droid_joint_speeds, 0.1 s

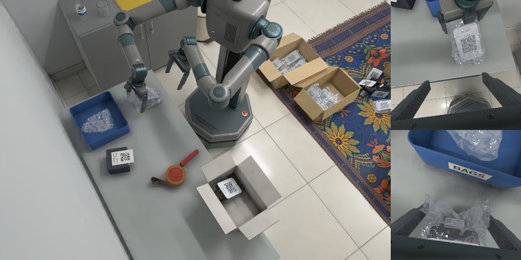R joints 68 41 -83 103 -123 82 74, 648 -233 49, 26 -5 -97, -19 -98 0, 128. L joints 82 3 -90 125 -119 98 99, 442 -106 180, 35 -13 -93, -35 -94 0, 126. Torso joints 795. Base. Camera 1224 595 1624, -37 -25 -89, -61 79 4

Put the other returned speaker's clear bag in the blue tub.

[0.00, 0.01, 0.00, 0.00, 0.02, 0.00, -0.01, 0.31, 0.00, 0.00, 0.00, 0.00, 0.00, 0.00, 0.00, 0.02, 0.000, 0.000, 0.000, 0.00]
